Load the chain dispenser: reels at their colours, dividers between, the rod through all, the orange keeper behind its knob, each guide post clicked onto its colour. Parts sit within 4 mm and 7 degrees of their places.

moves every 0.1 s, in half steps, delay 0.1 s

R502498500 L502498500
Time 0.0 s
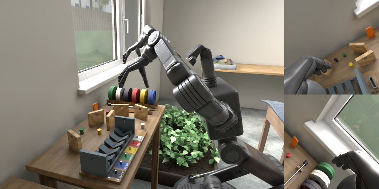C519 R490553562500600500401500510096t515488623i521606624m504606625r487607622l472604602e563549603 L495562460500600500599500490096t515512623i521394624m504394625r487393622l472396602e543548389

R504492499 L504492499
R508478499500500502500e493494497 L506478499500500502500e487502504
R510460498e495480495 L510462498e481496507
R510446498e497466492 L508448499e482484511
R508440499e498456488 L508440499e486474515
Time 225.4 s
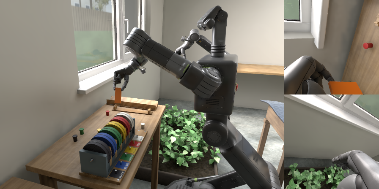C519 R579559620500600500438501579096t515488623i521606624m504606625r487607622l472604602e660552601 L469583512478574436590490458024t515482624i515432625m506455563r490457556l478458551e498514459

B465493546
B458491553
B461492548
B472495534
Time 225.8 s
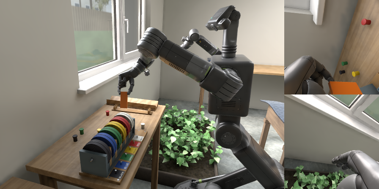C519 R576558612500600500428500570096t515488623i521606624m504606625r487607622l472604602e659553604 L482582491486574434595491470024t515482624i515432625m506455563r490457556l478458551e514514444

B487498517
hold
hold
hold
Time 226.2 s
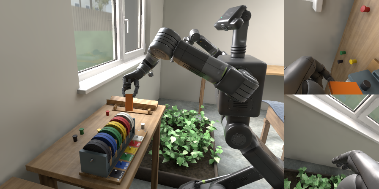C519 R573559610501600500425501566096t515488623i521606624m504606625r487607622l472604602e656552606 L485584484490574433596490474024t515482624i515432625m506455563r490457556l478458551e523515437

hold
hold
hold
hold
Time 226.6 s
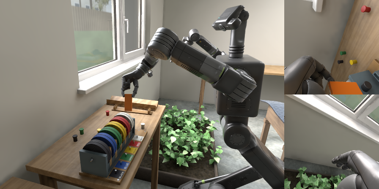C519 R574558610500600500425500567096t515488623i521606624m504606625r487607622l472604602e657552605 L486583484489574433596491474024t515482624i515432625m506455563r490457556l478458551e523514437

hold
hold
hold
L501518506
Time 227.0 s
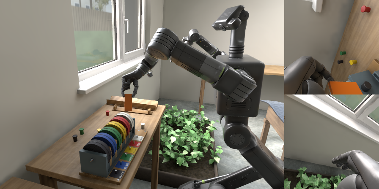C519 R574558610500600500425500567096t515488623i521606624m504606625r487607622l472604602e657552605 L485583484490574433596490474024t515482624i515432625m506455563r490457556l478458551e523514437

L500540512
L501568510e479554517
L499578504e477562509
L499574494
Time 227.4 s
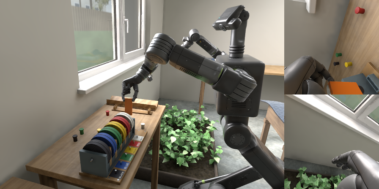C519 R574559610500600500425500567096t515488623i521606624m504606625r487607622l472604602e657552605 L485594486490574433596490474024t515482624i515432625m506455563r490457556l478458551e520523440

L500554488
L501528490
L501510494
L500500498
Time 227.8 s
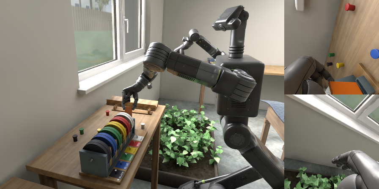C519 R574558610500600500425500567096t515488623i521606624m504606625r487607622l472604602e657552606 L485602485490574433596490474024t515482624i515432625m506455563r490457556l478458551e518527440

hold
hold
L500500498
L498502498498500500500
L498504500
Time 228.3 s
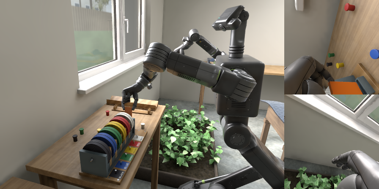C519 R574558610500600500425500567096t515488623i521606624m504606625r487607622l472604602e657552606 L485602485490574433596490474024t515482624i515432625m506455563r490457556l478458551e518528440

L496506499496500501500
L498506500
L498506500498498502500
L500506500
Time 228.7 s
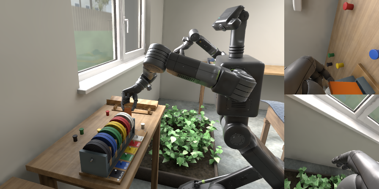C519 R574558610500600500425500567096t515488623i521606624m504606625r487607622l472604602e657552606 L484603485489572431596490475024t515482624i515432625m506455563r490457556l478458551e518529441

L500506500
L500504502
L497502504
hold
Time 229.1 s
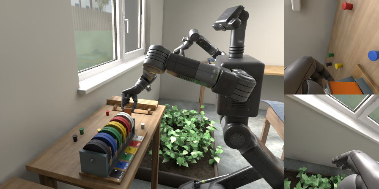C519 R574558610500600500425500567096t515488623i521606624m504606625r487607622l472604602e657552606 L484605486490572431596490475024t515482624i515432625m506455563r490457556l478458551e518530443

L498498500504500501500
L501496494508500499500e493510481
L500496488512502500500e489510464
L500496484516502500500e488510456
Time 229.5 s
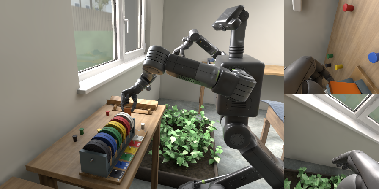C519 R574558610500600500425500567096t515488623i521606624m504606625r487607622l472604602e657552606 L484605486490574433596491475024t515482624i515432625m506455563r490457556l478458551e518531441

L501496482518502501500
L501496482518500499500
L500496484518502499500
L500496484518502501500
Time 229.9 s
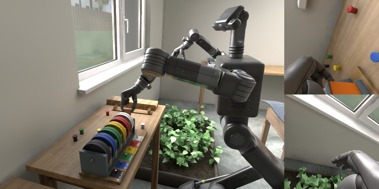C519 R574558610500600500425500567096t515488623i521606624m504606625r487607622l472604602e657553606 L484605483489582444596494473024t515482624i515432625m506455563r490457556l478458551e516532430

L501498482518500501500
L501498482518500501500
L500500484518500501500
L500500484516500500500
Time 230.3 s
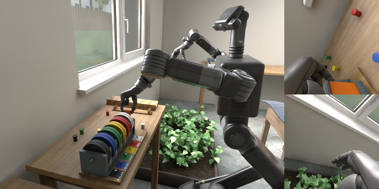C519 R574558610500600500425500567096t515488623i521606624m504606625r487607622l472604602e657553606 L484605481489587453596497472024t515482624i515432625m506455563r490457556l478458551e515532424

L500500484514500498500
L500500486512500500500
L501504490
L503508492
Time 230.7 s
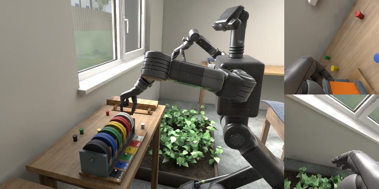C519 R574558610500600500425500567096t515488623i521606624m504606625r487607622l472604602e657553606 L484605479489592461596500472024t515482624i515432625m506455563r490457556l478458551e515532416

L501510494
L501510496
L500510498
L500510498
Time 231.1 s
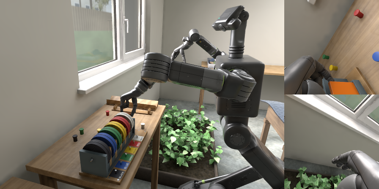C519 R574558610500600500425500567096t515488623i521606624m504606625r487607622l472604602e657553605 L484608478489592461596500472024t515482624i515432625m506455563r490457556l478458551e515534415

L500510498
L500508498
L500504498
hold
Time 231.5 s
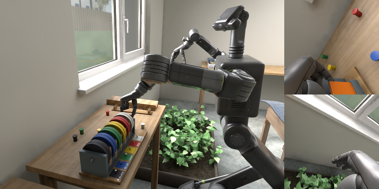C519 R574558610500600500425500567096t515488623i521606624m504606625r487607622l472604602e657553605 L484609478489592461596500472024t515482624i515432625m506455563r490457556l478458551e515535416

hold
L500500498t501491499i501508499e501492504
Lt500497500i500502500e501492504
L500500498t500501500i500499500
Lt500502500
